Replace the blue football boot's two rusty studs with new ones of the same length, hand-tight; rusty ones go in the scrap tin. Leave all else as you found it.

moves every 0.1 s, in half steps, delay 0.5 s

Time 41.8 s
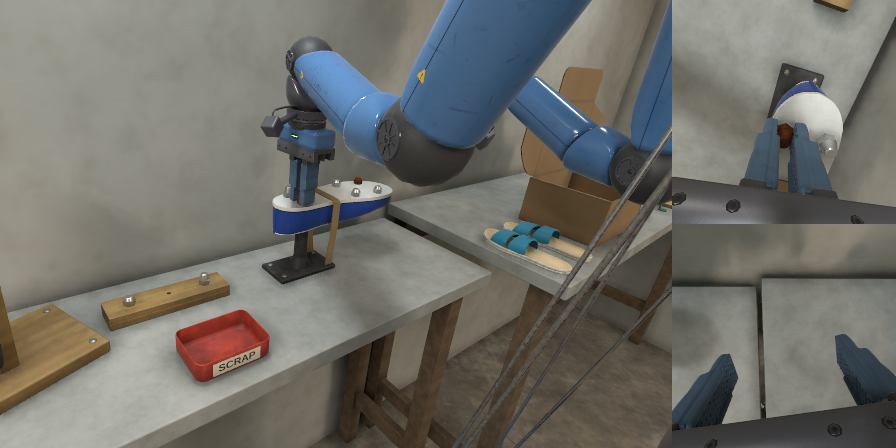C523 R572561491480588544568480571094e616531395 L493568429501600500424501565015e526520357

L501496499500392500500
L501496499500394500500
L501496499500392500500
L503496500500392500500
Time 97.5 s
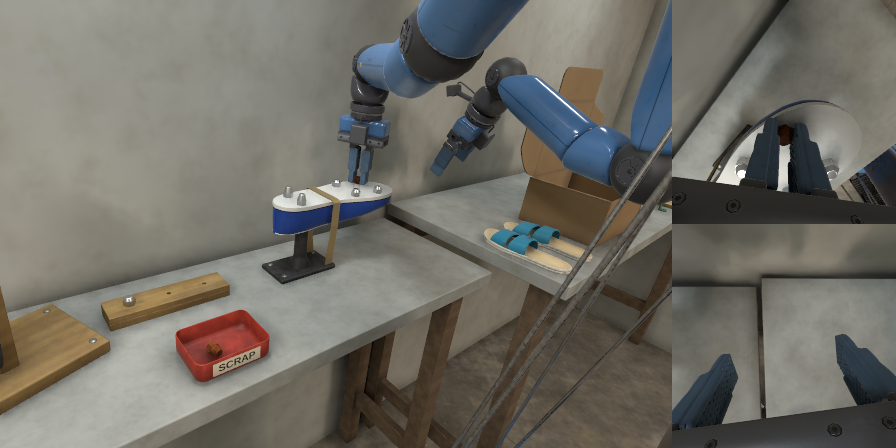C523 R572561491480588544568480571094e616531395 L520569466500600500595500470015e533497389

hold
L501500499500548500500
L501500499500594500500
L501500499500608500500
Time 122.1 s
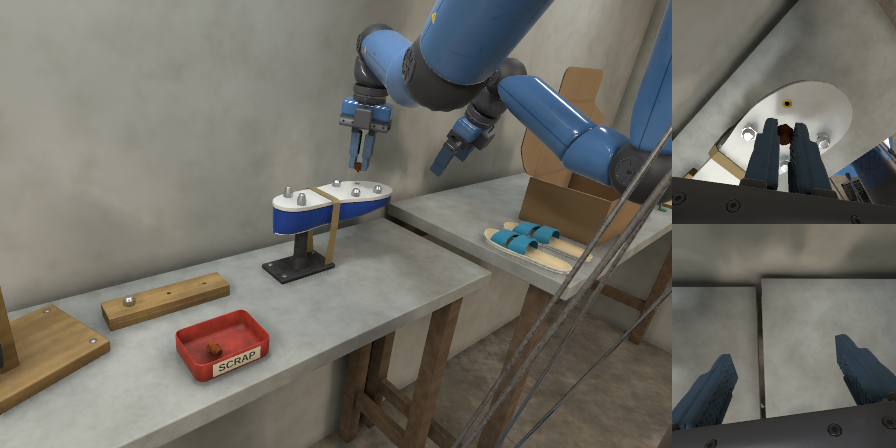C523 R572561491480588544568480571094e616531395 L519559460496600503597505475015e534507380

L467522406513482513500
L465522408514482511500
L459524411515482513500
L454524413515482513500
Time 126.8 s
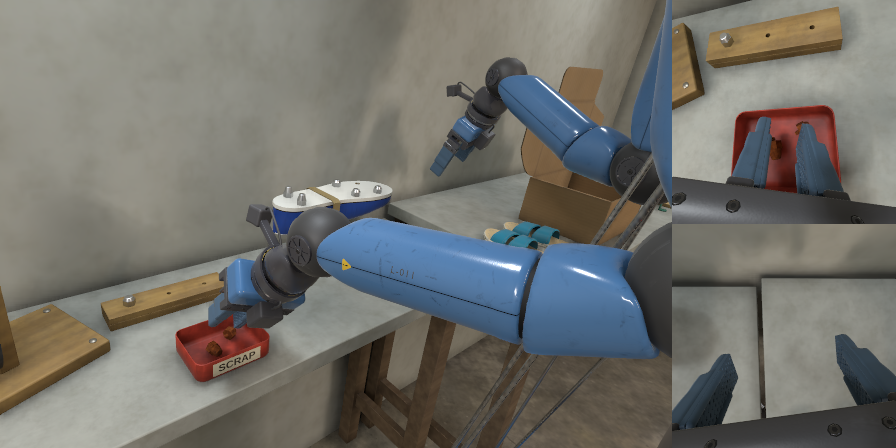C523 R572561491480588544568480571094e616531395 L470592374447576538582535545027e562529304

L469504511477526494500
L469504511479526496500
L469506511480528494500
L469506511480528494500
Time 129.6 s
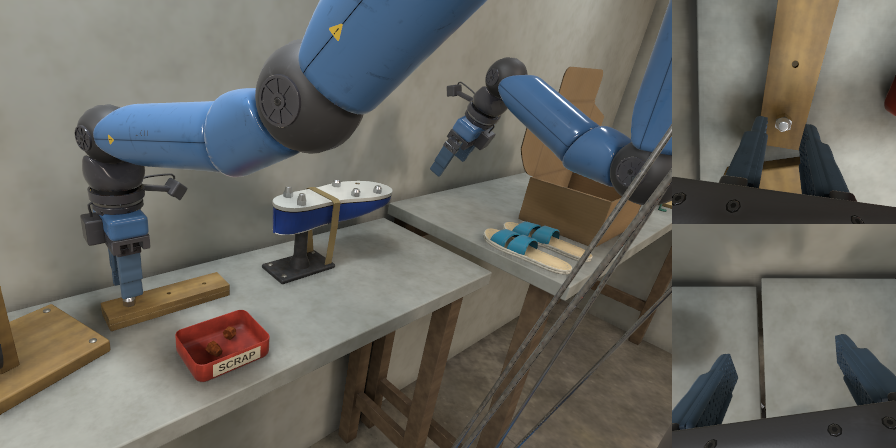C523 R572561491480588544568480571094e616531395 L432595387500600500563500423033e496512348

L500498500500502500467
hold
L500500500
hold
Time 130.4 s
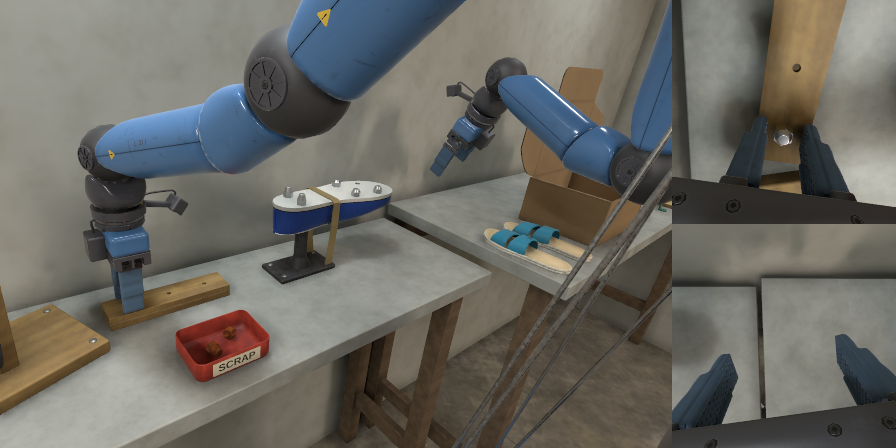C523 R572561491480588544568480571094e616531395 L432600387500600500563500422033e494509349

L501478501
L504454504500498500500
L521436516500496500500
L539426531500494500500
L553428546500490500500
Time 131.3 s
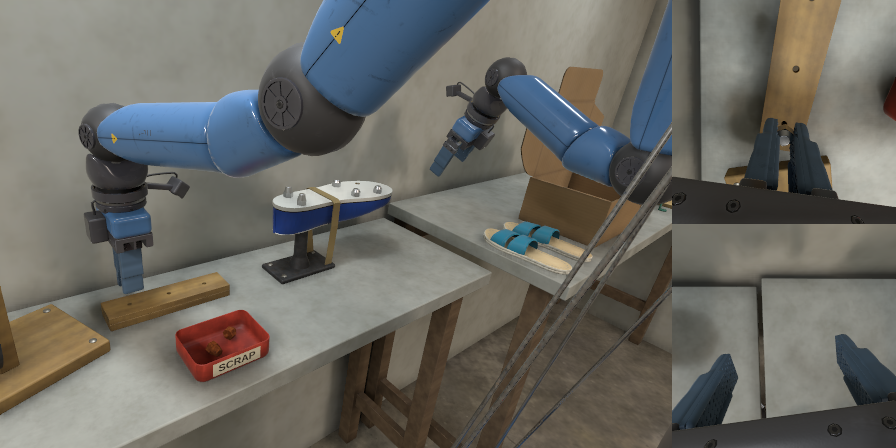C523 R572561491480588544568480571094e616531395 L433591389500600501564500423015e499513347

L569442558499488499500
L570446560500486497500
L572452564501486499500
L576464568500486500500
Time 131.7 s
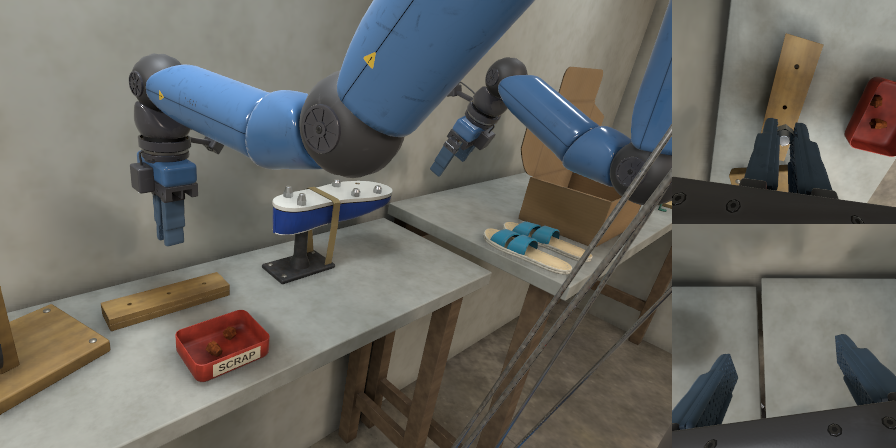C523 R572561491480588544568480571094e616531395 L446576401500600500570500429015e508517349

L579474568500486500500
L580484570500486500500
L580492570501486499500
L580496570501484499500
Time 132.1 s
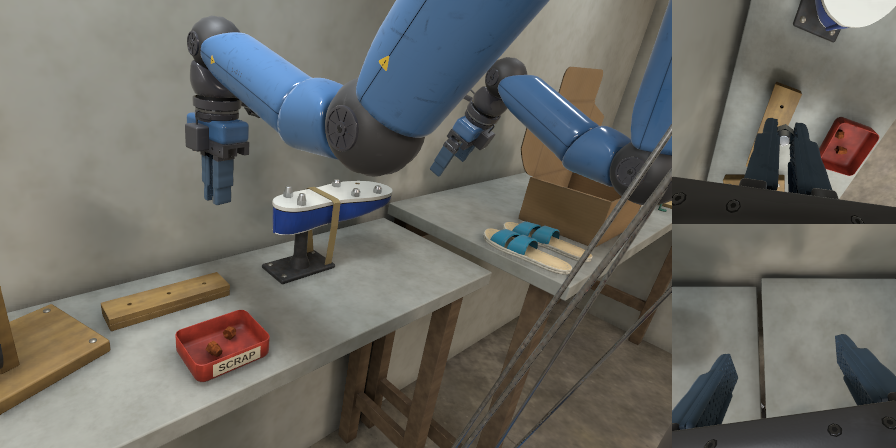C523 R572561491480588544568480571094e616531395 L461563414500600500577500436015e513518354

L580500570500484500500
L580500570500486500500
L582498571501486499500
L582498571501486499500
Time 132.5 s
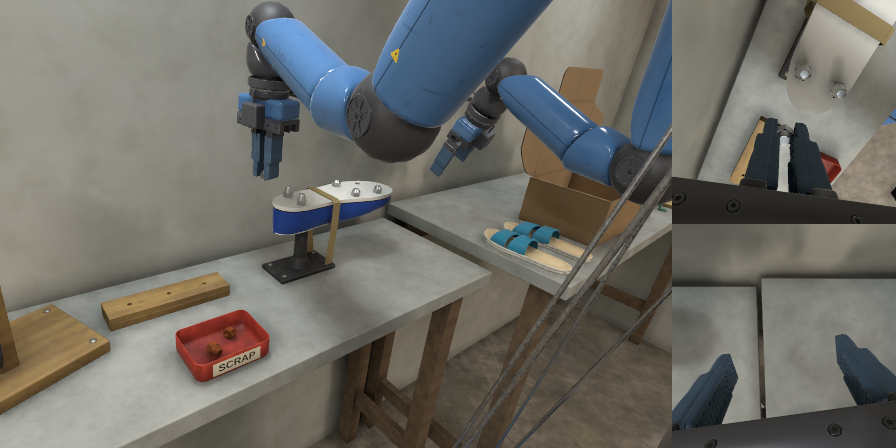C523 R572561491480588544568480571094e616531395 L479557430499600500583500445015e519516362

L580500570500486500500
L575504564501486501500
L565510557503488500500
L542520537501492499500
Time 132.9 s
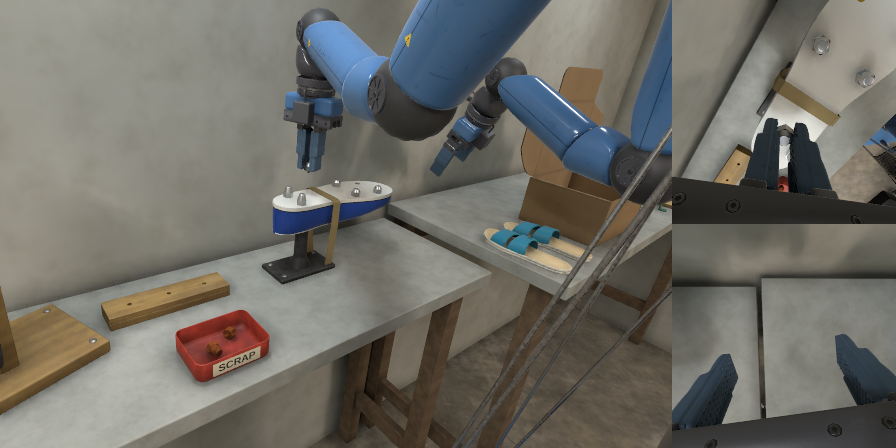C523 R572561491480588544568480571094e616531395 L496557445500600499589500455015e525511372

L520524517
L506518506
hold
hold
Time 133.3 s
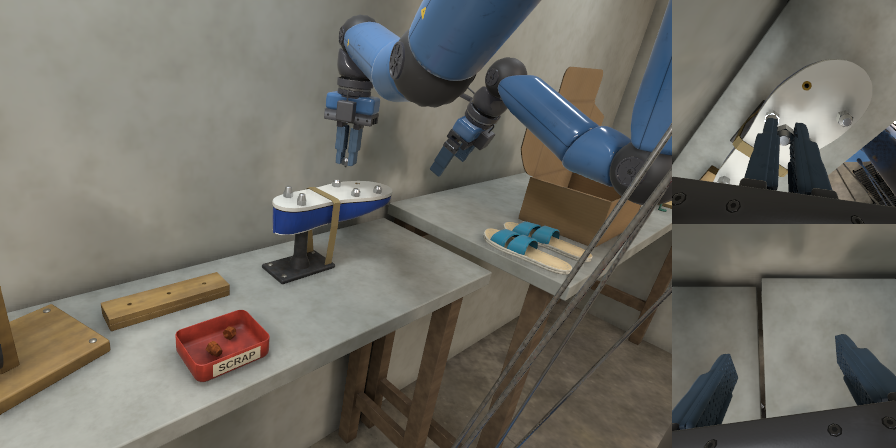C523 R572561491480588544568480571094e616531395 L514557461499600499594500465015e531502383

hold
L500512497
L500524497
L499524499
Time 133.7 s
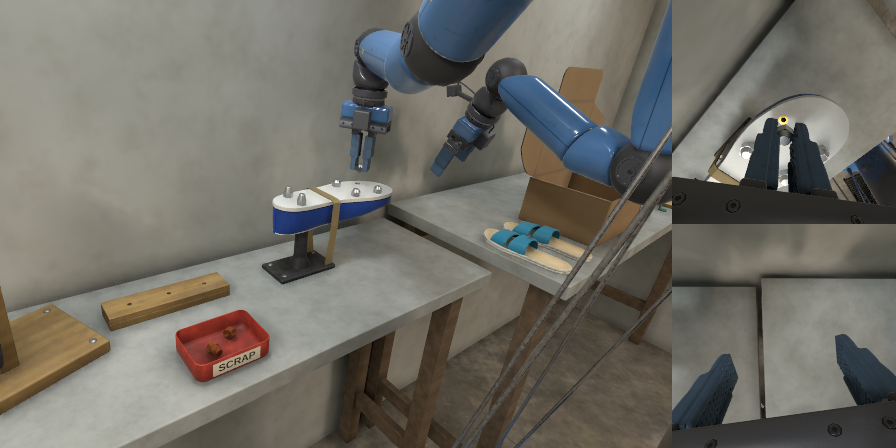C523 R572561491480588544568480571094e616531395 L520562467500600500595500469015e533498388

L499518499
L500514500
L500508500
L500504500
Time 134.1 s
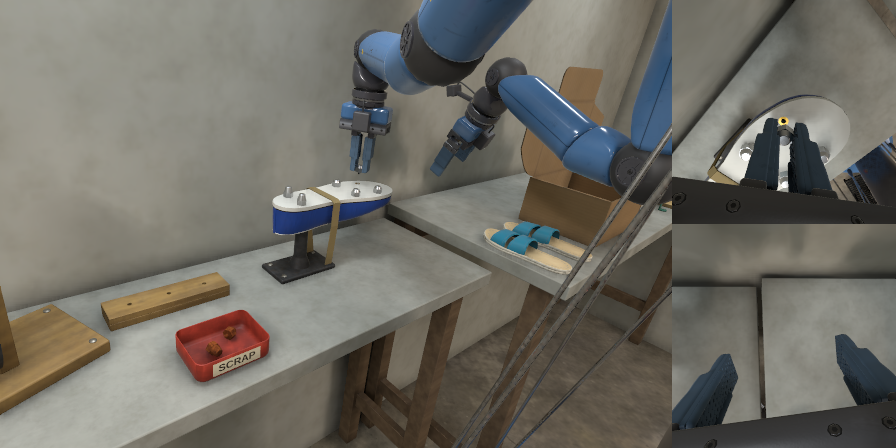C523 R572561491480588544568480571094e616531395 L520563466500600500595500468015e533498388

hold
hold
hold
L500500500500526500500
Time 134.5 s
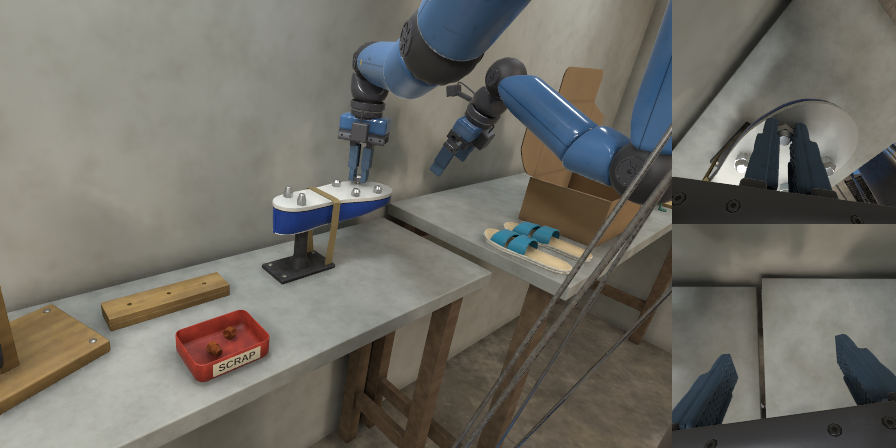C523 R572561491480588544568480571094e616531395 L520568466500600500595500468015e533497388

L500500500500558500500
L500500500500582500500
L500500500500596500500
L500500500500602500500
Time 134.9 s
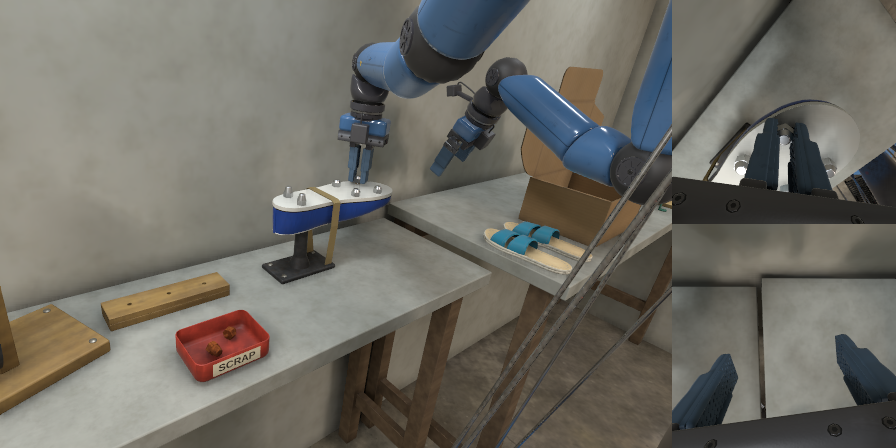C523 R572561491480588544568480571094e616531395 L520568466500600500595500468015e533497388

L500500500500604500500
L501500499500606500500
L501500499500606500500
L501500499500604500500
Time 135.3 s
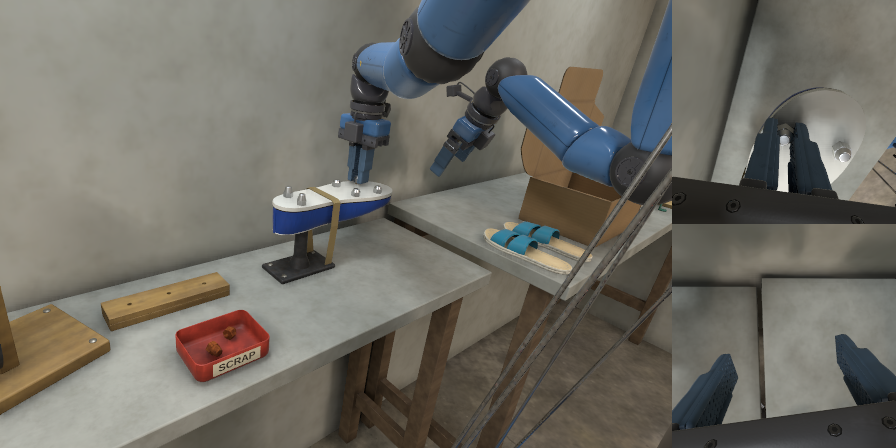C523 R572561491480588544568480571094e616531395 L520568466500600500569500428015e533497388

L501500499500604500500
L501500499500606500500
L501500499500606500500
L501500499500604500500
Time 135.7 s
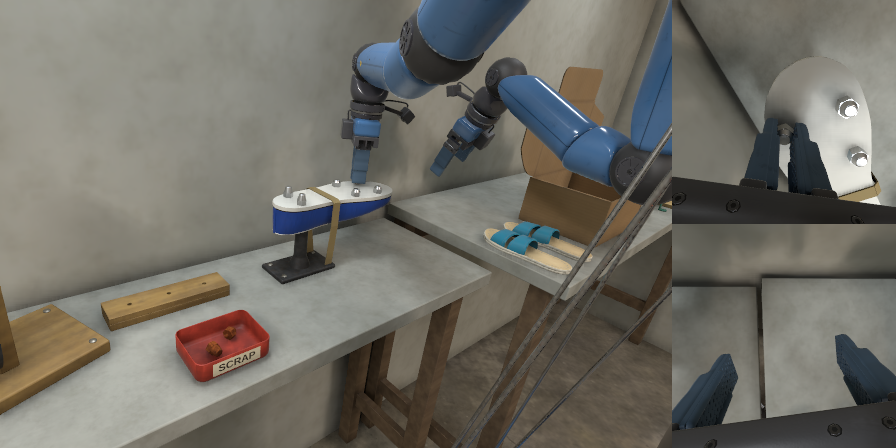C523 R572561491480588544568480571094e616531395 L520568466500600500496500400015e533497388

L501500499500604500500
L501500499500606500500
L501500499500606500500
L500498497500604500500
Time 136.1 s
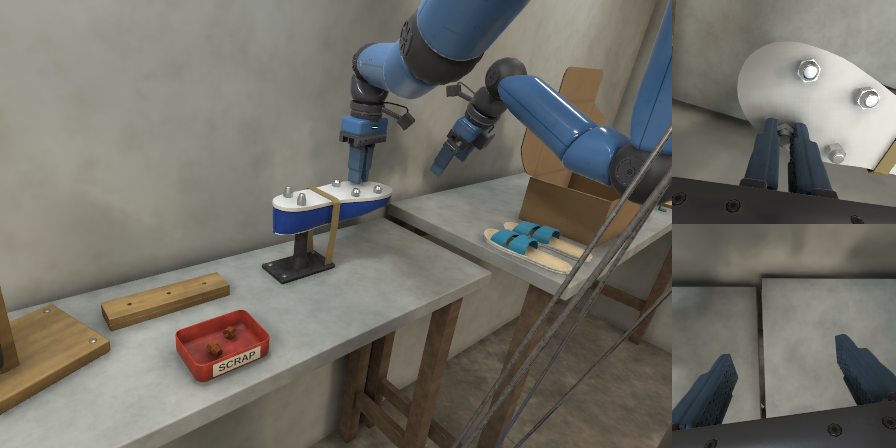C523 R572561491480588544568480571094e616531395 L520568466500600500425500434015e533497388

L500498497500604500500
L500498497500604500500
L500498497500606500500
L499498499500606500500
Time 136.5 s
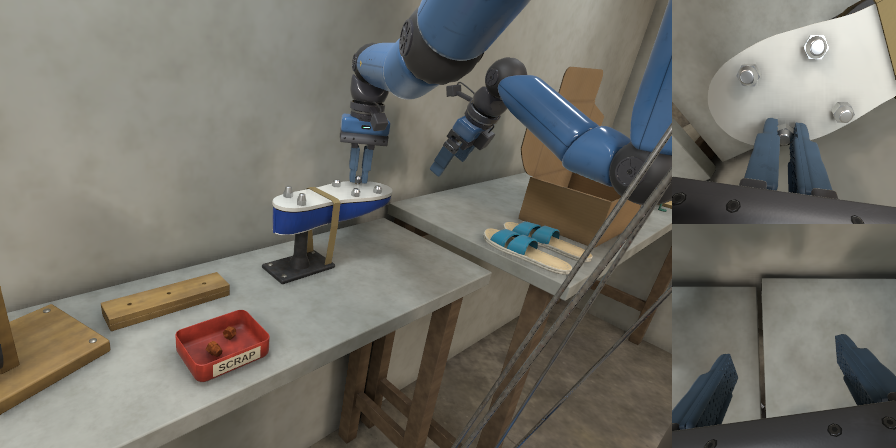C523 R572561491480588544568480571094e616531395 L520568466500600500400500508015e533497388

L499498499500604500500
L499498499500604500500
L499498499500598500511
L500498500500560500500
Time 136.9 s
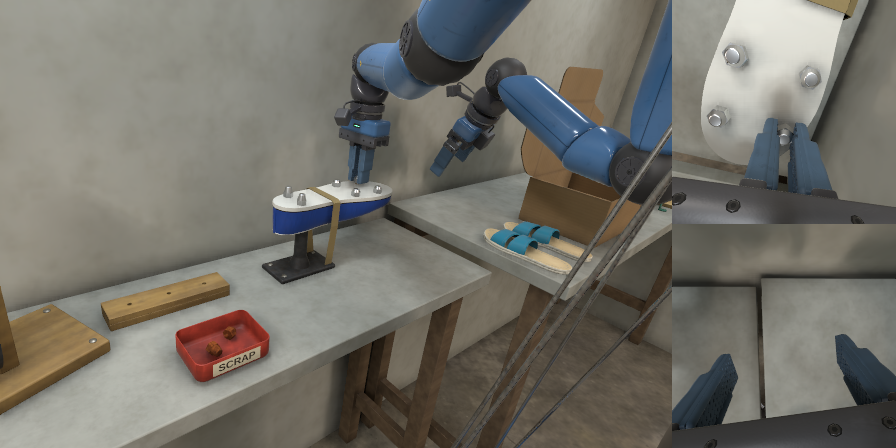C523 R572561491480588544568480571094e616531395 L520568466500600500437500577015e533498388

L500498500500520500500
hold
hold
hold
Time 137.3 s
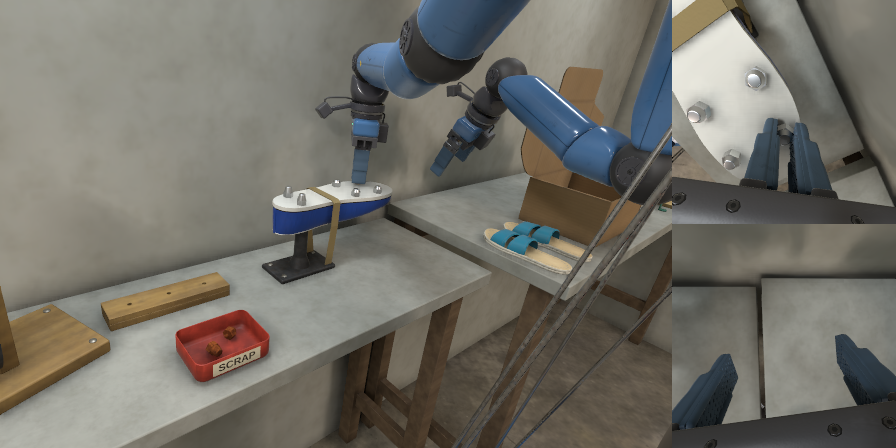C523 R572561491480588544568480571094e617531395 L520568466500600500511500599015e533497388

L500500500500492500500
L500500500500454500500
L500498500500412500500
L500498500500394500500
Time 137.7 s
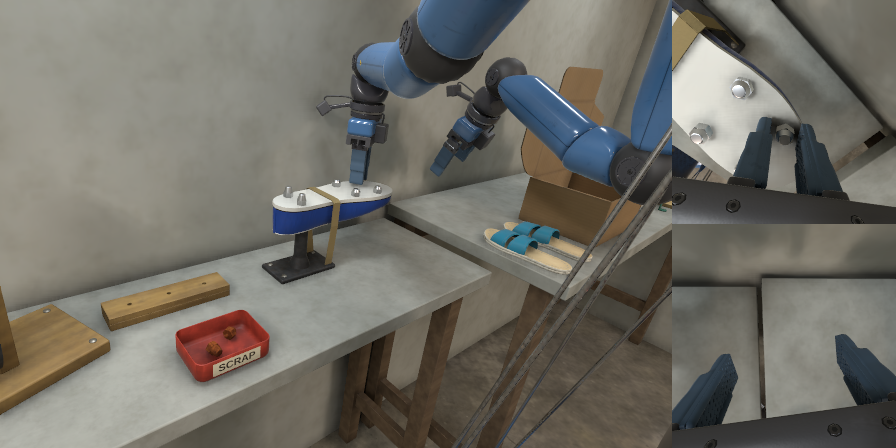C523 R572561491480588544568480571094e616531395 L520568466500600500529500596026e533497388

L501500499500392500500
L501500499499390501500
L500500500499390501500
L500498500500392500500
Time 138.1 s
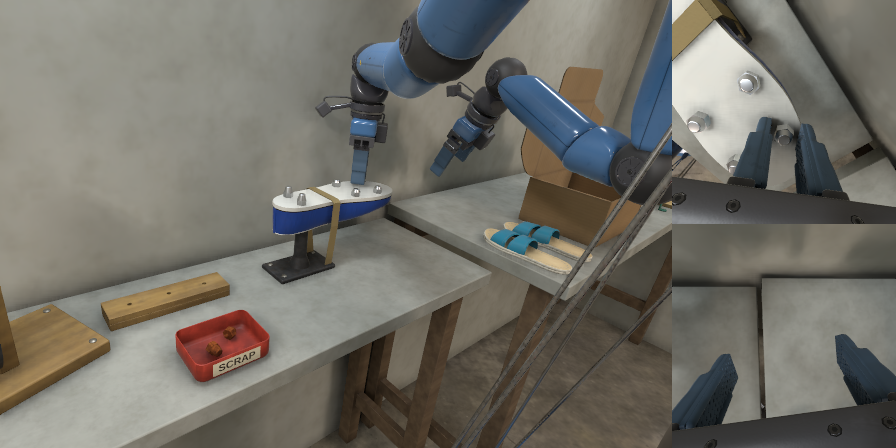C523 R572561491480588544568480571094e616531395 L520568466500600500504500600026e533497388

L500498500500392500500
L499500499500392500500
L500500500500392500500
L500500500500390500500
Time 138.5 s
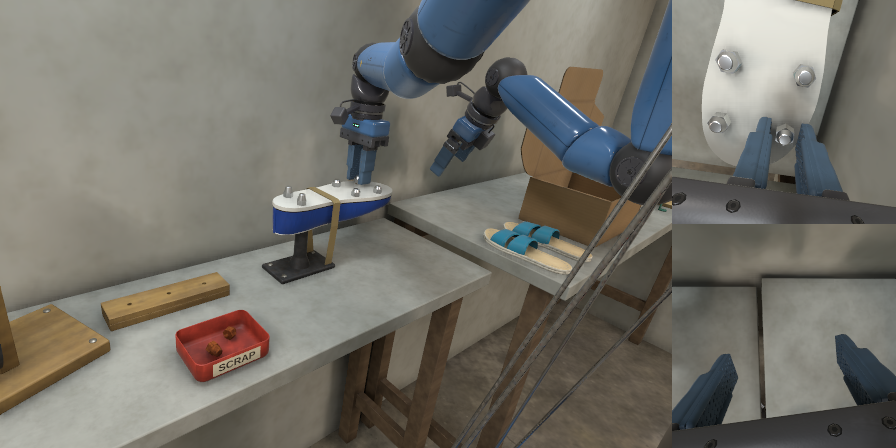C523 R572561491480588544568480571094e616531395 L520568466500600500429500570026e533497388

L500498500500390500500
L500498500500392500500
L500500500500392500500
L500500500501390501500
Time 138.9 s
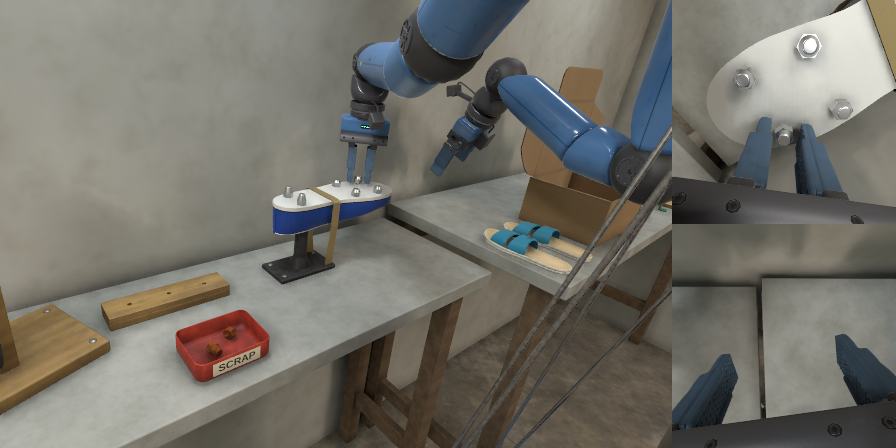C523 R572561491480588544568480571094e616531395 L520568466500600500400500494026e533497389

L500500500501390501500
L501500499500392500500
L501500499500392500500
L500498500500390500500
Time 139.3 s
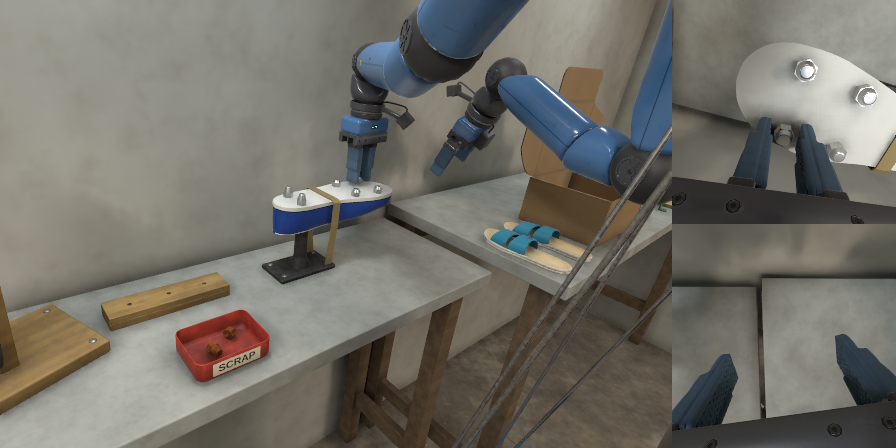C523 R572561491480588544568480571094e616531395 L520568466500600500430500429026e533497389

L500498500500398500500
L500500500500438500500
hold
hold
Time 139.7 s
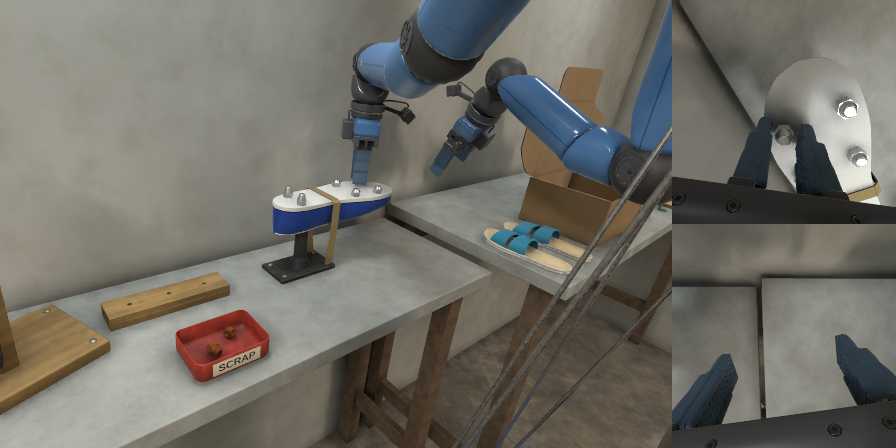C523 R572561491480588544568480571094e616531395 L520568466500600500516500401026e533497388

L500498500500500500474
hold
hold
hold
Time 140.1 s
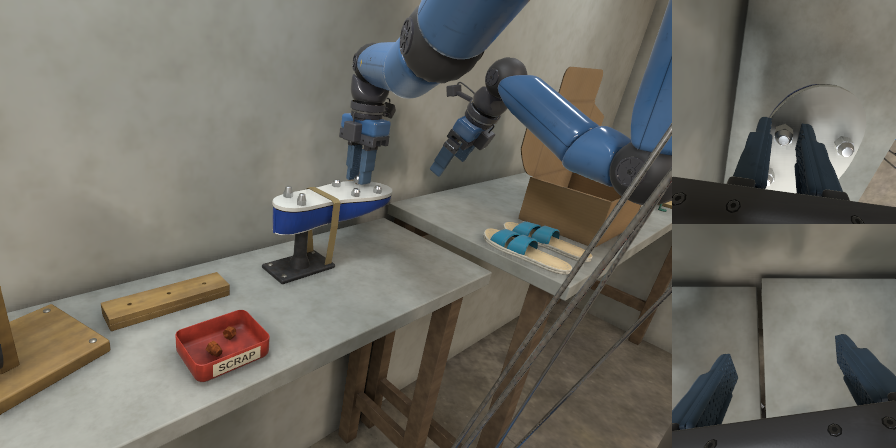C523 R572561491480588544568480571094e616531395 L520568466500600500569500427026e533497389

hold
hold
L499500499500508500500
L499500499500546500500
L500500500500588500500
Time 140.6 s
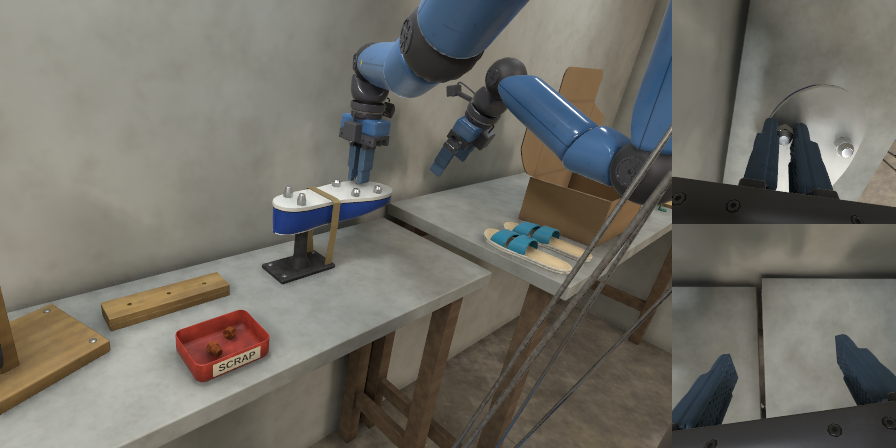C523 R572561491480588544568480571094e616531395 L520568466500600500569500427015e533497389

L500500500500606500500
L500500500501608499500
L500500500501608499500
L500500500500608500500
L500500500500610500500
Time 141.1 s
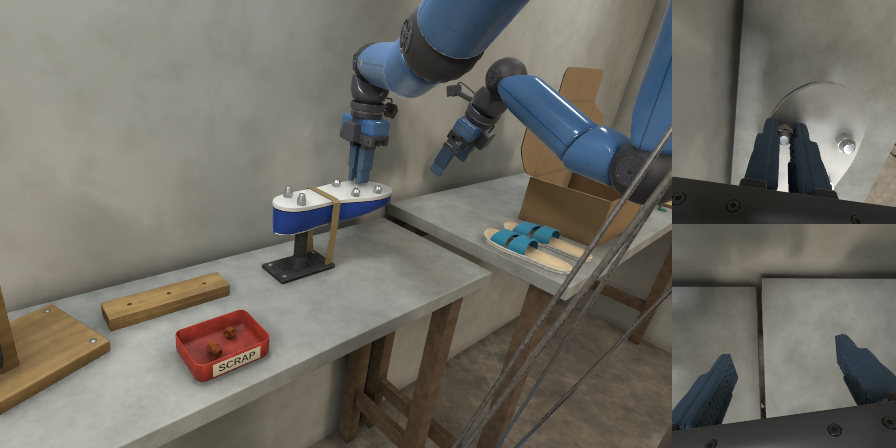C523 R572561491480588544568480571094e616531395 L520568466500600500557500418015e533497389

L500500500500610500500
L500500500500608500500
L500500500500608500500
L500500500500610500500
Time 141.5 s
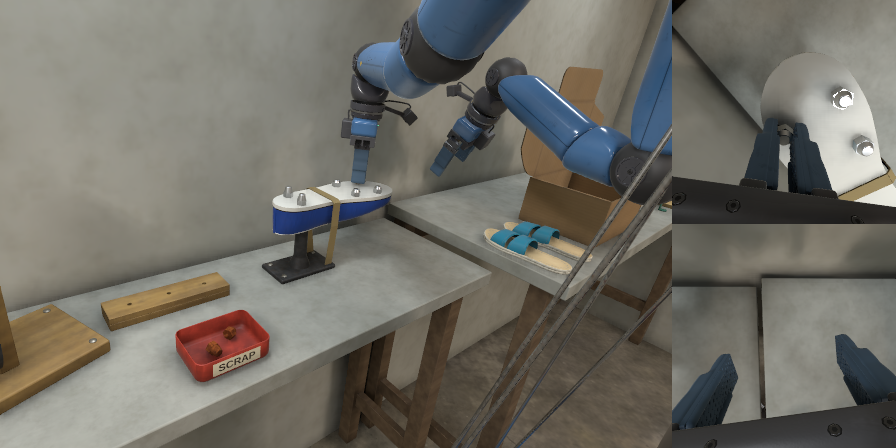C523 R572561491480588544568480571094e616531395 L520568466500600500479500402015e533497388

L500500500500610500500
L500500500500608500500
L500500500500608500500
L500500500500610500500
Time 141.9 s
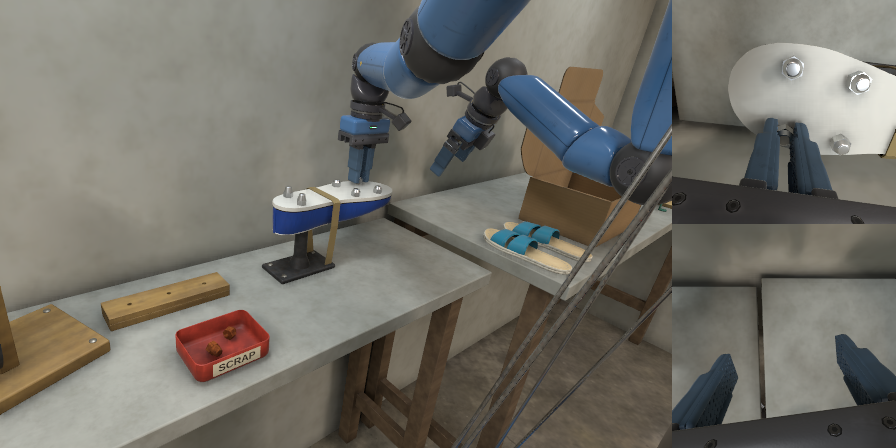C523 R572561491480588544568480571094e616531395 L520568466500600500413500451015e533497388

L500500500500610500500
L500500500500608500500
L501500499500608500500
L501500499500610500500
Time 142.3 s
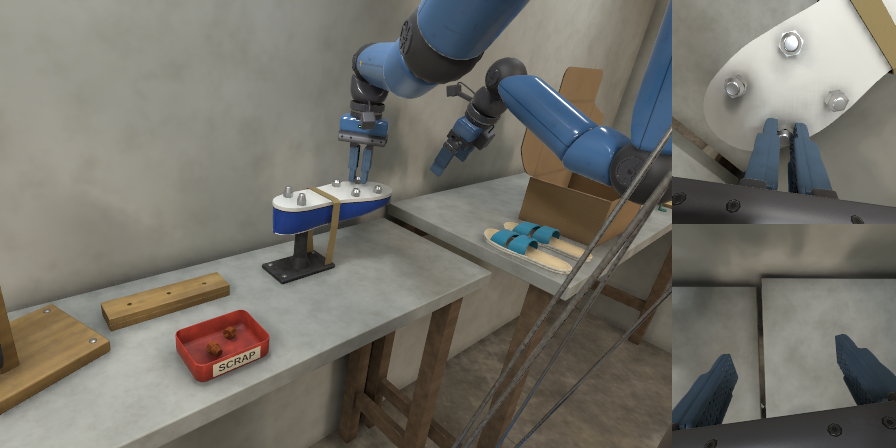C523 R572561491480588544568480571094e616531395 L520568466500600500405500532015e533497388

L501500499500602500511
L501500499500562500500
L501500499500522500500
hold
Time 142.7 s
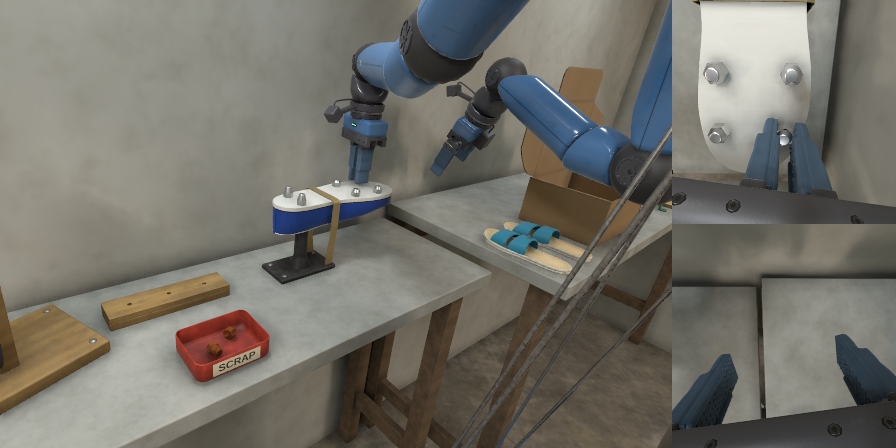C523 R572561491480588544568480571094e616531395 L520568466500600500460500592015e533497388

hold
hold
L499500501500452500500
L499498501500406500500
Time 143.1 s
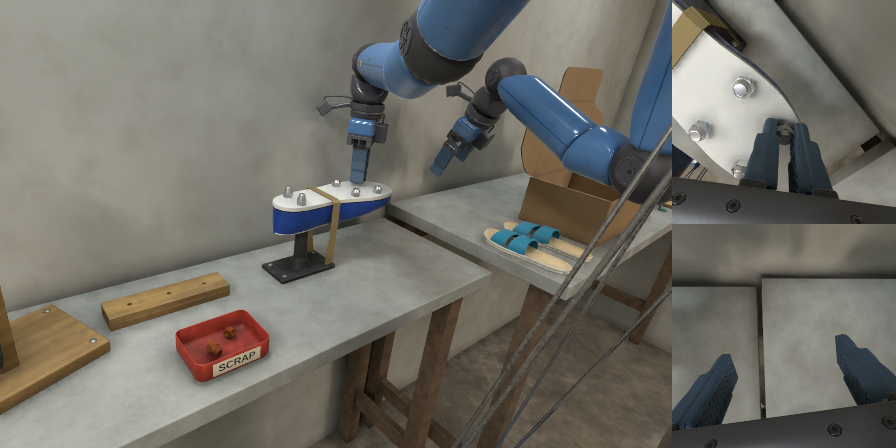C523 R572561491480588544568480571094e616531395 L520568466500600500527500596022e533497388

L500498500500392500500
L500498500500392500500
L500500500500392500500
L500500500500390500500
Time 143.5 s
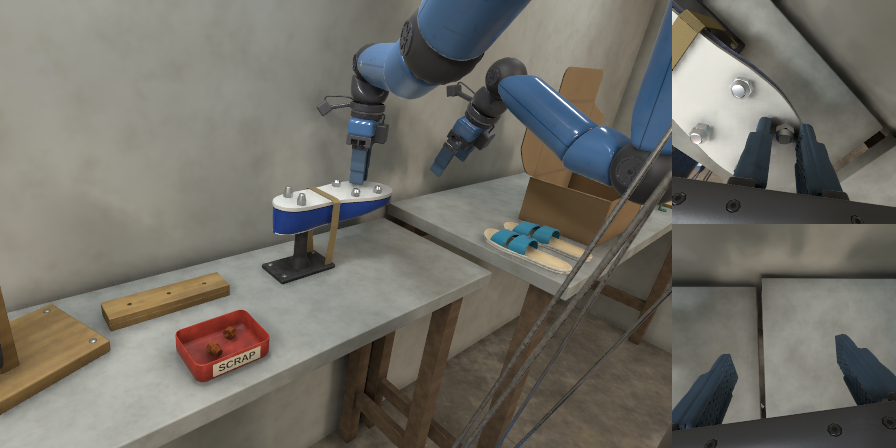C523 R572561491480588544568480571094e616531395 L520568466500600500529500596026e533497388

L500500500500390500500
L500498500500392500500
L501498499500392500500
L501500499500390500500
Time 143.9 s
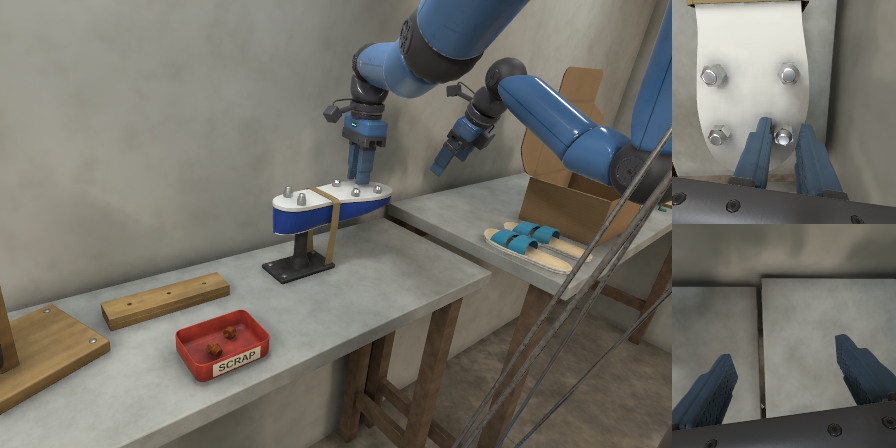C523 R572561491480588544568480571094e616531395 L520568466500600500445500584026e533497388

L500500500500390500500
L500498500500392500500
L500498500500392500500
L500500500500392500500
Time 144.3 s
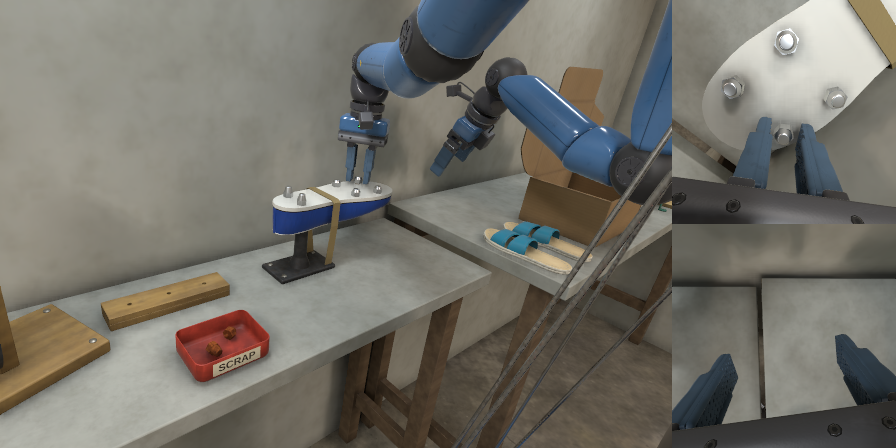C523 R572561491480588544568480571094e616531395 L520568466500600500401500515026e533497389

L500500500500390500500
L500500500500390500500
L500500500500390500500
L500498500500392500500
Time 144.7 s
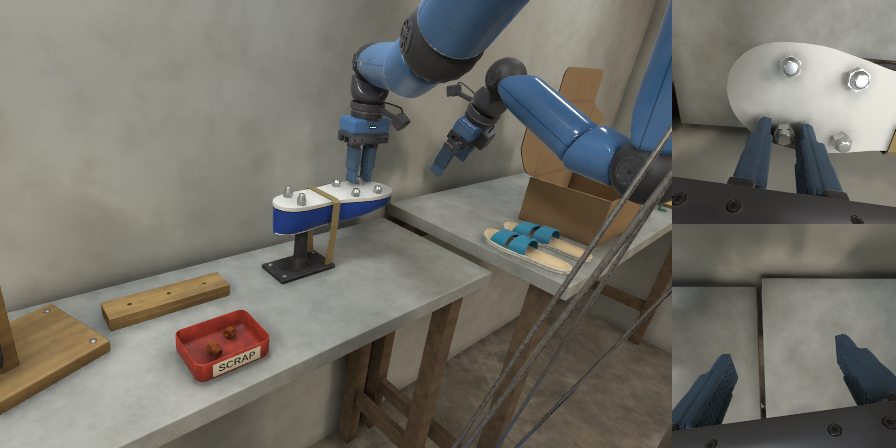C523 R572561491480588544568480571094e616531395 L520568466500600500423500437026e533497389

L499498499501392501500
L499500499501398501500
L501500499500436500500
hold
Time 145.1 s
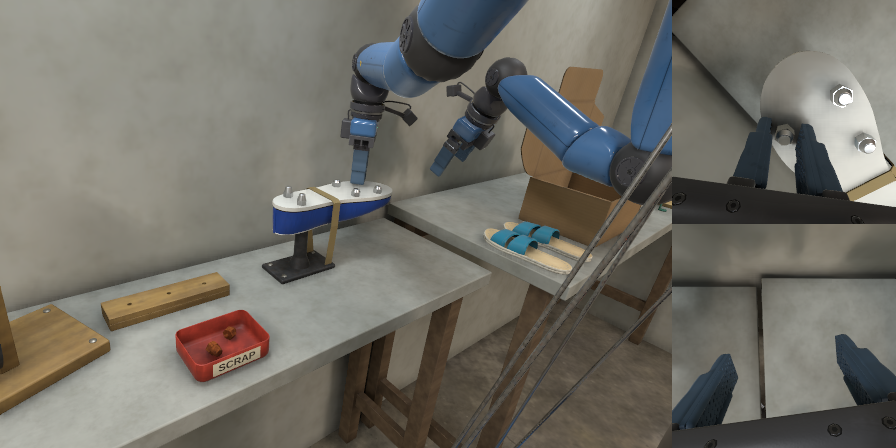C523 R572561491480588544568480571094e616531395 L520568466500600500495500400026e533497389

hold
L500500500500500500474
hold
hold
